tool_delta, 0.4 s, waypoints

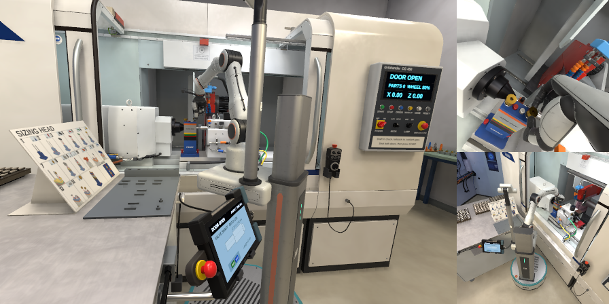R -240 105 1642, -3 100 5, -17 -5 98, 10, tips 23 43 155, 25 86 158, 9 63 98, -14 59 87, -30 58 79. Base. Camera 1273, 1 20 98, 100 -4 0

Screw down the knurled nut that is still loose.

R501500500500500500503t488499500i512501500m500500499r500500500l501500499
